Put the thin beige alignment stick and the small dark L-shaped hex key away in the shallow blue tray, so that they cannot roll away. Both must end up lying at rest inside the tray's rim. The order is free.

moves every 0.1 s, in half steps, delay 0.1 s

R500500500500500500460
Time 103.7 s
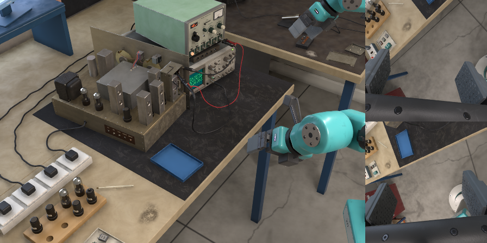C540 R588677564442581509567541562094 L547692449455575549588546511094

R484508505500500500460
R461518515502500500460
R436528523506500500460
R421534530508498499460
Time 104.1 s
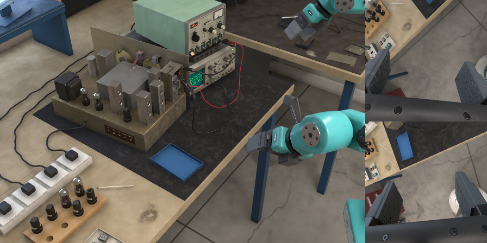C540 R578682567442581511567540563063 L547692449455575549588546511094

R411538533512498499460
R409540535514498499468
R411540533514498499500
R411540533514498497500
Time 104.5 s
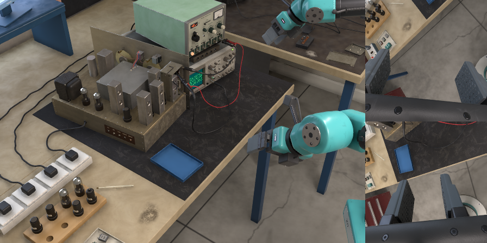C540 R558690575443581517566532568027 L547692449455575548588546511094

R413538533514498497500
R411540535514498497500
R411540535514498497500
R413538533514498497500
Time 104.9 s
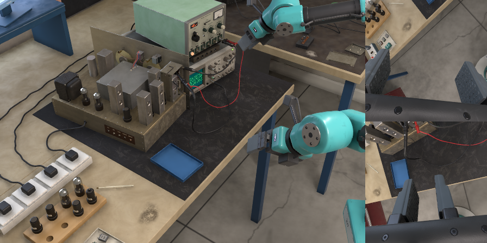C540 R542698581445580523566524571026 L547692449455575548588546511094

R413538533514500497500
R411538533514500497500
R411538533514498495500
R413536533514498495500
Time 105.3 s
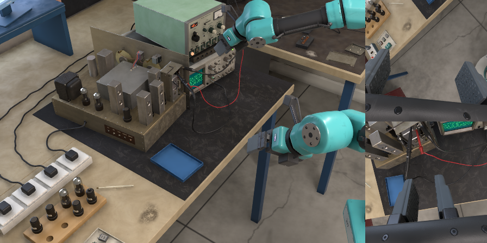C540 R520708589448579532565514574026 L547692449455575548588546511094

R413538533514498495500
R409540535514498495500
R413538535512500495500
R415536533510500495500
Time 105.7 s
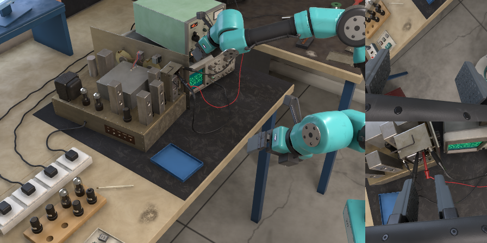C540 R503715595450578537565505576026 L547692449455575548588546511094

R424532528508500497500
R442524521506500498500
R463514515
hold
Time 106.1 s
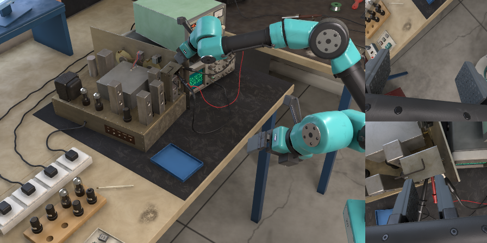C540 R490721600452578541565500576026 L547692449455575549588546511094

hold
hold
R496502504500500500490
R476510518
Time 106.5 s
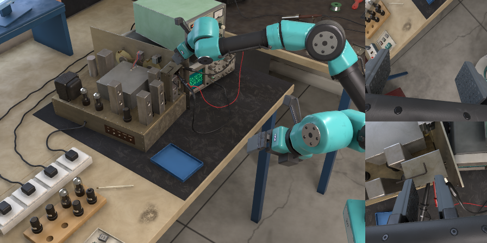C540 R489721601452578541565500576018 L547692449455575549588546511094

R455520532
R453532534
R462536527502500500500
R477534516
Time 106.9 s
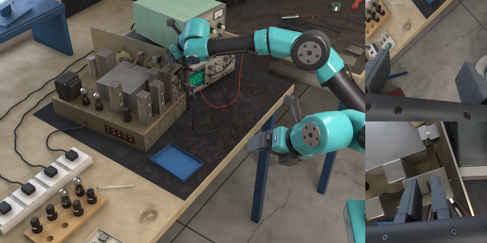C540 R480727607452578541565500576016 L547692449455575549588546511094

R491528507
R498514504
hold
hold
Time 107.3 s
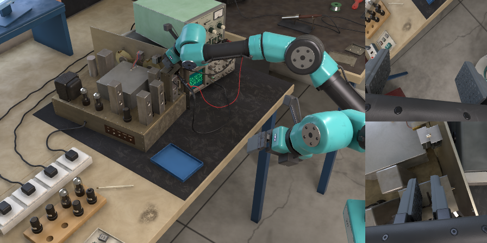C540 R479731608452577541565500576016 L547692449455575549588546511094

R502500500500500500484
hold
R500500500
hold
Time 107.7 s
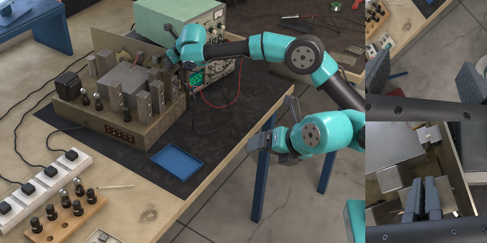C540 R479731608452577541565500576003 L547692449455575549588546511094

R500496500
R500484500
R500466498
R500450498
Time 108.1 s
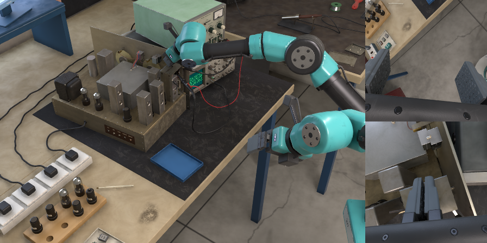C540 R479727607452577541565500576003 L547692449455575549588546511094

R500444500
R500464500
R500488500
hold
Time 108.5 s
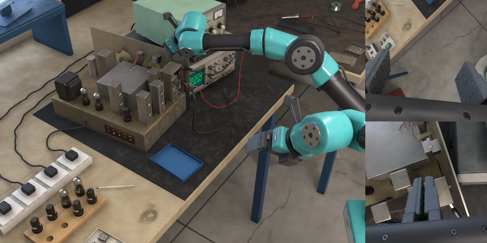C540 R479719607452577541565500576003 L547692449455575549588546511094

hold
R505498462
R512494425500498500500
R516492403500494500500
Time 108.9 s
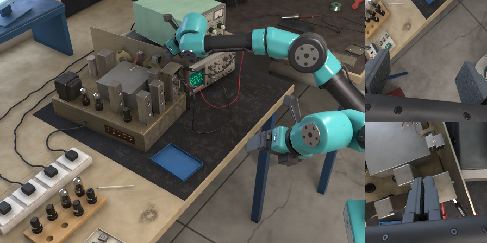C540 R481719597451577541564500577003 L547692449455575549588546511094

R517502395500492500500
R517506389500492500500
R517516391498492500500
R517528395498492500500
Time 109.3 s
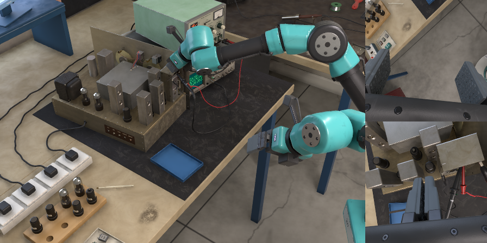C540 R484720577449577539560500580003 L547692449455575549588546511094

R517540395498492500500
R516554403500492500500
R513564413500492500500
R510576423498490500500
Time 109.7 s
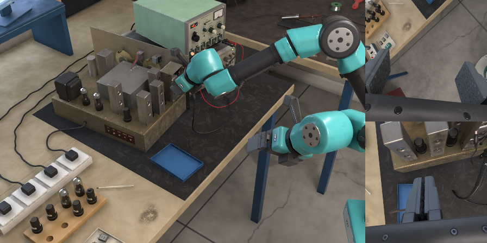C540 R489733553447577535555500584003 L547692449455575549588546511094

R507586432498490500500
R507596438500492500500
R508600445500492500500
R508600450498490500500
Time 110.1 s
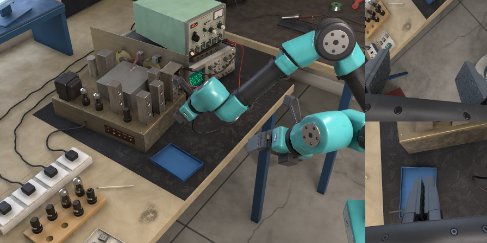C540 R491753540445577531549500587003 L547692449455575549588546511094

R506602454498492500500
R503604460500494500500
R503602468500494500500
R504586480
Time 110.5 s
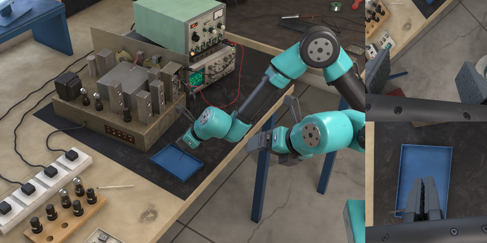C540 R492773532444577529545500589003 L547692449455575549588546511094

R501566490
R500548496
R500532498
R500516500
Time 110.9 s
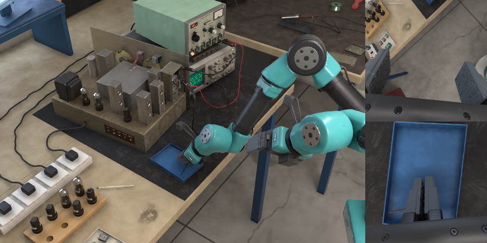C540 R492784530443577528545500589003 L547692449455575549588546511094

hold
hold
hold
R500498500500500500511
hold
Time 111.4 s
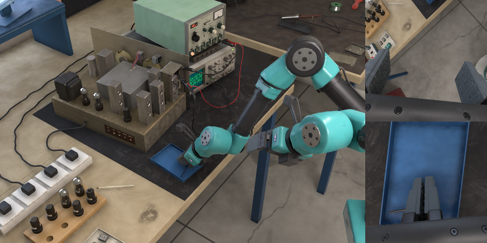C540 R492784530443577528545500589010 L547692449455575549588546511094

R500500500
hold
R500492500
R496476500
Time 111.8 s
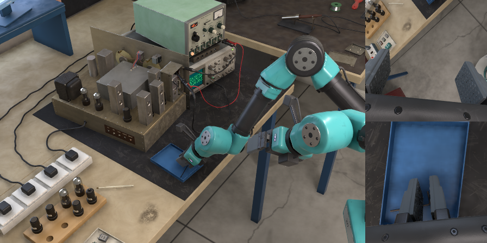C540 R492784531443578528545500589014 L547692449455575549588546511094

R481462492502496500522
R457452481504490498500
R436454469504484494500
R421468461505478490500
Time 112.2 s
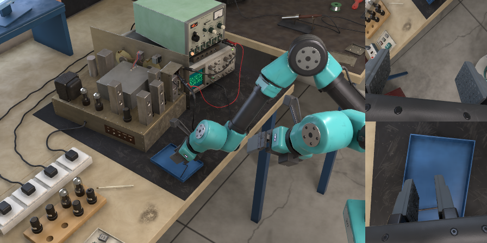C540 R484775527443578526538497592035 L547692449455575548588546511094

R415484459503474490500
R411492457501472492500
R413496457498472496500
R413498457498472500500
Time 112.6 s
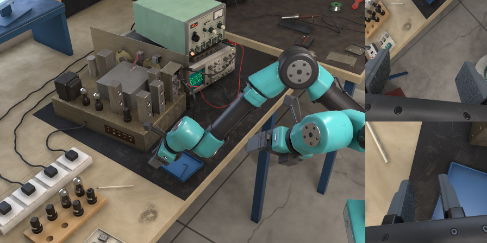C540 R465772517443581515519495598036 L547692449455575548588546511094

R415500459496472504500
R417500461495474510500
R419498461495476514500
R425498466497480514500
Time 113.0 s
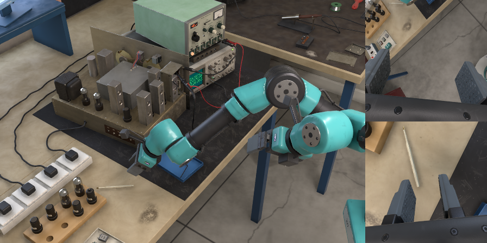C540 R447772509437578500499500600036 L547692449455575548588546511094

R436498471499486514500
R455498480501494512500
hold
R496500500
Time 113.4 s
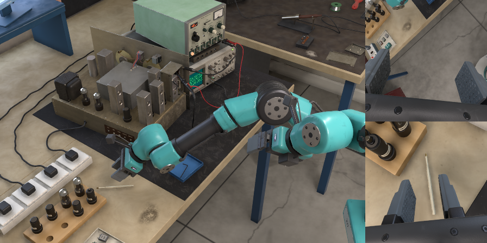C540 R437772504432573496493499600036 L547692449455575549588546511094

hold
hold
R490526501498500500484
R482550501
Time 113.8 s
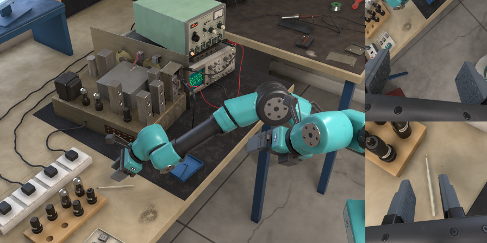C540 R436776504432573495493500600029 L547692449455575549588546511094

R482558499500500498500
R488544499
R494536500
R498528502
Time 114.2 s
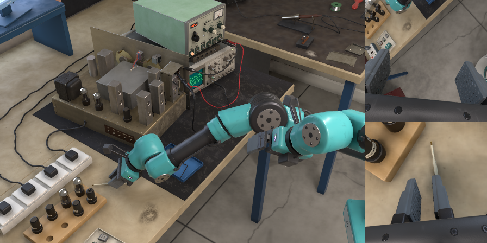C540 R434785504432573495493500600020 L547692449455575549588546511094

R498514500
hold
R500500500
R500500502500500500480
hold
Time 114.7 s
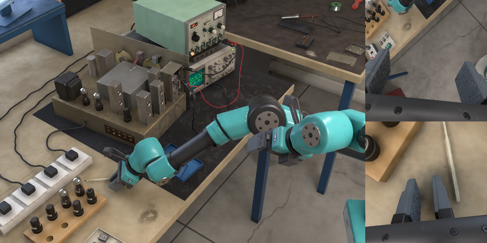C540 R434786504432573495493500600019 L547692449455575549588546511094

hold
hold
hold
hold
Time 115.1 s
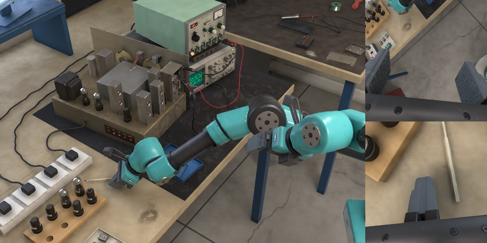C540 R434786504432573495493500600000 L547692449455575549588546511094

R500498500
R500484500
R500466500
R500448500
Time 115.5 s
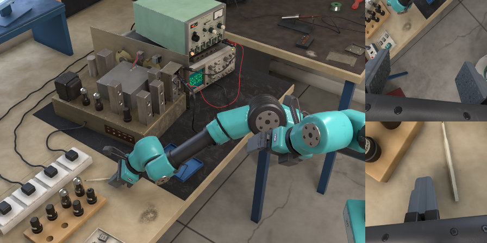C540 R434783504432573495493500600000 L547692449455575549588546511094

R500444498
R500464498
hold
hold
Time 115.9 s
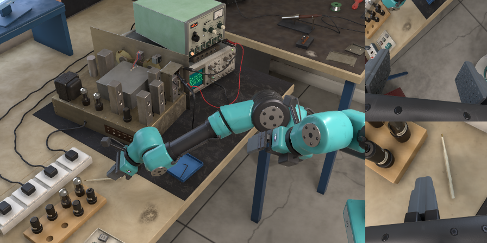C540 R434775504432573495493500600000 L547692449455575549588546511094

R500500500
R498502502500500500520
R483508515500506500500
R468516527500514500500
R457526535500518500500
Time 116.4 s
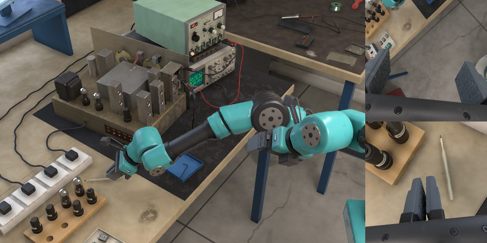C540 R430777507432573499498500600019 L547692449455575549588546511094

R455530536500520500500
R464534529500516500500
R479530516
R489526507
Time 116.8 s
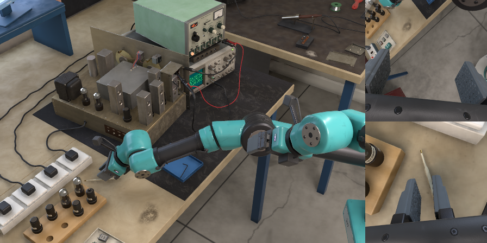C540 R423782513432573505508500600020 L547692449455575548588546511094

R496522504
R498510502
hold
hold
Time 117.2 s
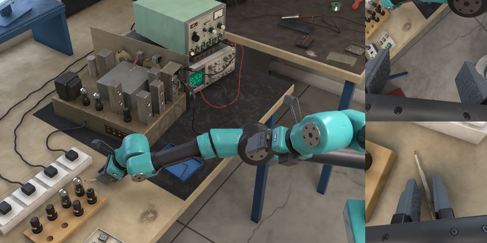C540 R422786513432573506508500600020 L547692449455575549588546511094

R500500500500500500480
hold
hold
hold
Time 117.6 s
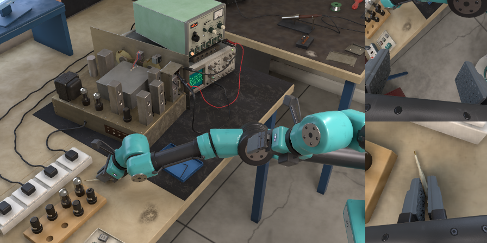C540 R422786513432573506508500600006 L547692449455575549588546511094

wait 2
R500498500
R500484500
R500466500
R500450500
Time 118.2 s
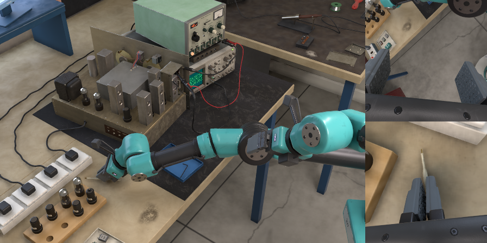C540 R422784513432573506508500600006 L547692449455575549588546511094

R500446500
R500462500
R500486498
hold
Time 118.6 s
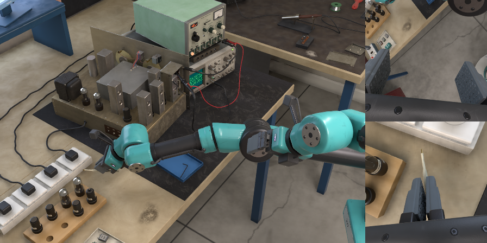C540 R422775513432573506508500600006 L547692449455575549588546511094

hold
R515500507500502500500
R533500513
R543496517
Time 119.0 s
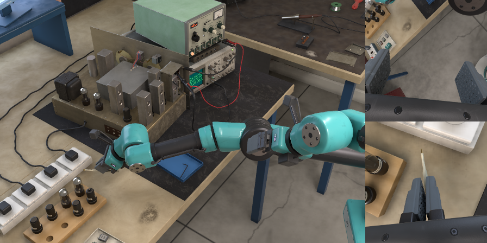C540 R424775514432573507509500600006 L547692449455575549588546511094

R547500516500502500500
R559498521500504500500
R568500524500504500500
R568500524
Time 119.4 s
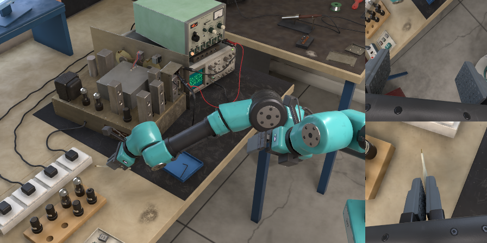C540 R437774519432573509512499599006 L547692449455575549588546511094

R570500524498504500500
R572500524
R576500524500504500500
R586500529500504500500
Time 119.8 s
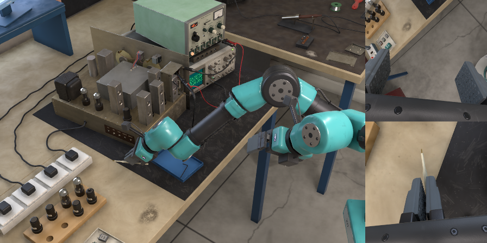C540 R451774523433573510514500599006 L547692449455575549588546511094

R592500531500506500500
R595502536498506500500
R594508534500504500500
R590520533500504500500
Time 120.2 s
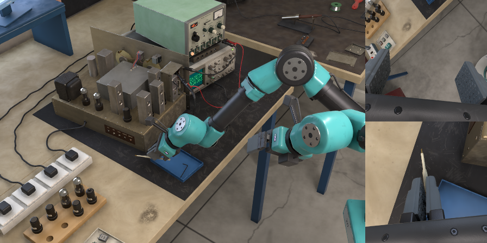C540 R471774530433573512518500598006 L547692449455575549588546511094

R574530528500504500500
R549536520
R525536512
R509530507
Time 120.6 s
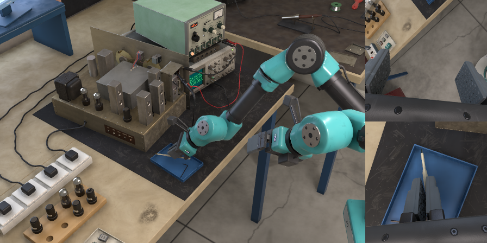C540 R486782535433573514520500598006 L547692449455575549588546511094

R502520504
R500508502
R498502500
hold
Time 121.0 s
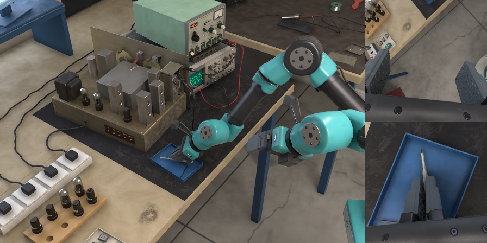C540 R486785535433573514520500598006 L547692449455575549588546511094

hold
hold
R500500500500500500510
hold
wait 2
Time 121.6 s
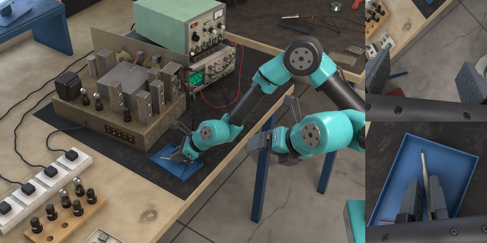C540 R486785535433573514520500598016 L547692449455575549588546511094

R500498500
R500484500
R502464500
R510440497
R523426494
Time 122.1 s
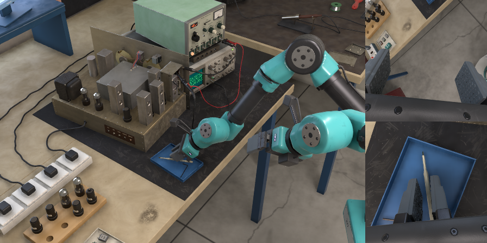C540 R486779535433573514520500598016 L547692449455575549588546511094

R537412491
R547414488
R553424484
R551438484
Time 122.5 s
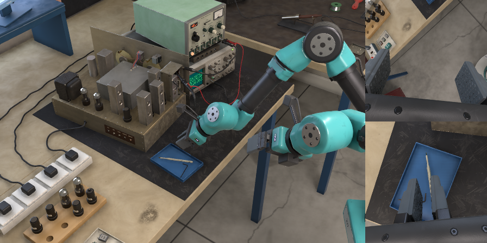C540 R496759532433573514520500598016 L547692449455575549588546511094

R531464490
R512488497
hold
hold
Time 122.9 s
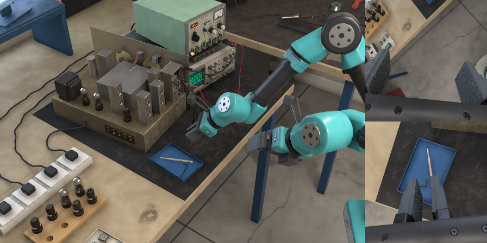C540 R501755531433573514520500598016 L547692449455575549588546511094

hold
hold
hold
hold
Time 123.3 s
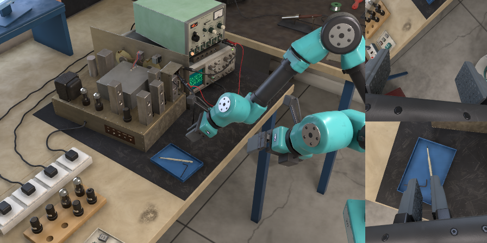C540 R501755531433573514520500598016 L547692449455575549588546511094

hold
hold
hold
